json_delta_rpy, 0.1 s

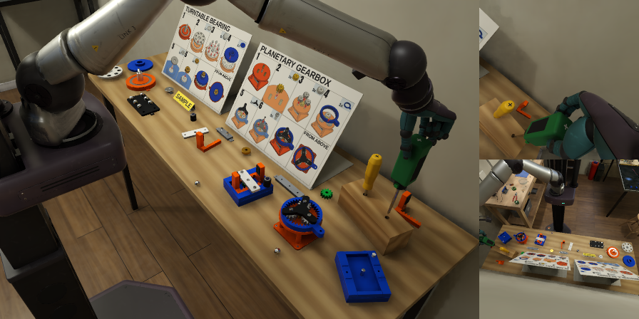R 632 -435 286, 0 -17 -99, 100 -1 0, 36, tips 15 19 124, 24 70 125, 5 71 125, -10 43 56, -22 42 51. Base. Camera -17 -722 762, 44 62 -64, 82 -58 0

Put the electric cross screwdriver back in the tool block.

{"arm": {"position": {"x": 0.5, "y": 0.8, "z": -5.4}, "rotation": {"roll": -0.1, "pitch": -0.2, "yaw": -1.0}, "grip": 0.21}}
